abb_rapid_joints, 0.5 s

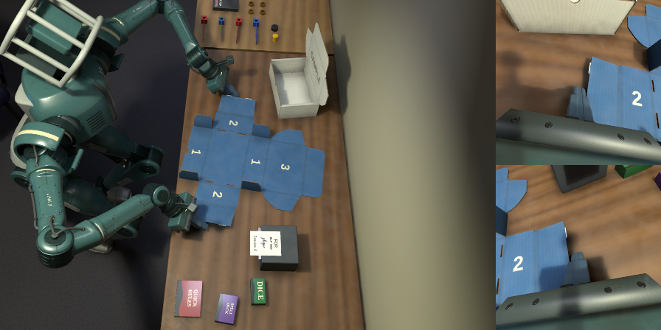R joints 108 63 -119 121 -129 57 -108, 513 -269 17, 64 0 -77, 1 -100 1, 0. L joints 83 68 -90 123 -132 65 -115, 505 278 17, 65 0 -76, 1 -100 0, 0. Torso joints 190. Base. Camera 679 -853 1374, -4 52 -85, 98 18 6
T_ROB_R: MoveAbsJ [108.4,63.3,-119.3,121.3,-128.8,56.6,-108.1], vmax, fine, tool0;
T_ROB_R: g_MoveTo 0.0;
T_ROB_L: MoveAbsJ [83.2,68.5,-90.3,123.1,-131.7,64.9,-115.0], vmax, fine, tool0;
T_ROB_L: g_MoveTo 0.0;
Set_torso [189.8];
Set_base [0.0,0.0,0.0];

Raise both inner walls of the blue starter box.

T_ROB_R: MoveAbsJ [115.6,58.9,-116.4,122.5,-119.7,62.7,-108.2], vmax, fine, tool0;
T_ROB_L: MoveAbsJ [89.4,63.5,-85.9,124.1,-124.2,74.4,-114.5], vmax, fine, tool0;
T_ROB_L: g_MoveTo 0.2;
Set_base [0.0,0.1,0.0];
